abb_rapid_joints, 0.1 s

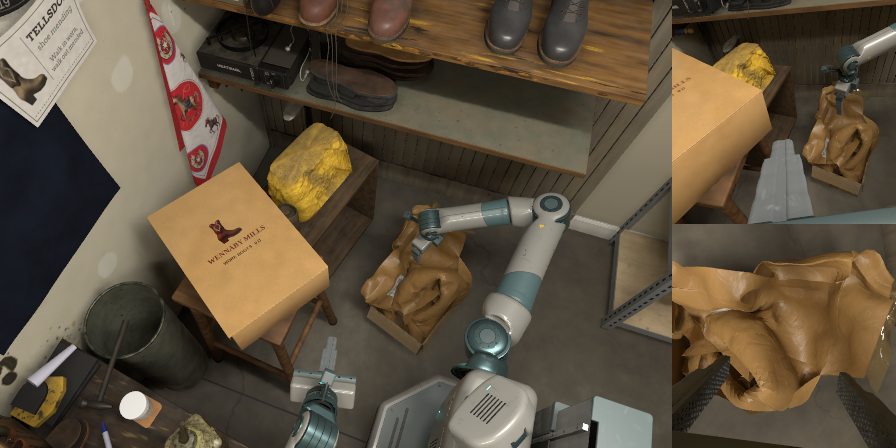R joints 77 107 -96 125 -108 82 -133, 272 -639 455, -8 -21 -97, -42 -88 23, 118. L joints 115 33 -72 126 103 -51 -151, 425 -83 897, 18 -79 -58, -98 -22 -1, 0. Torso joints 278. Camera 290 192 2000, 18 -46 -87, -94 -34 -2
T_ROB_R: MoveAbsJ [77.2,106.9,-95.9,125.1,-107.7,81.7,-133.1], vmax, fine, tool0;
T_ROB_R: g_MoveTo 118.3;
T_ROB_L: MoveAbsJ [115.5,33.3,-72.2,125.9,102.6,-51.3,-151.4], vmax, fine, tool0;
T_ROB_L: g_MoveTo 0.0;
Set_torso [277.8];

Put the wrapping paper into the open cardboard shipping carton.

T_ROB_R: MoveAbsJ [78.9,109.5,-95.3,119.7,-107.8,82.5,-141.6], vmax, fine, tool0;
T_ROB_R: g_MoveTo 125.3;
T_ROB_L: MoveAbsJ [115.3,33.4,-72.4,126.2,102.2,-51.2,-151.2], vmax, fine, tool0;
Set_torso [280.6];
